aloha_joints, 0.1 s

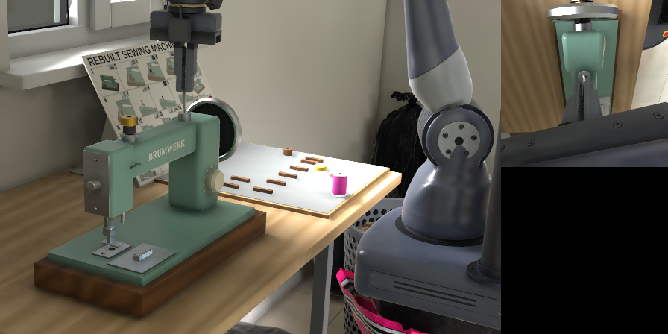R joints -20 24 72 1 83 96, 484 162 285, 0 1 -100, -97 -25 0, 5. Torso joints 513. Base. Camera -222 1313 558, 43 -85 -29, -89 -46 4
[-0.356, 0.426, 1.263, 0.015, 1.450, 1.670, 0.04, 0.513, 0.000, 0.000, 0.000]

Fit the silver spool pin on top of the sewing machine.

[-0.359, 0.434, 1.275, 0.013, 1.434, 1.673, 0.00, 0.513, 0.000, 0.000, 0.000]
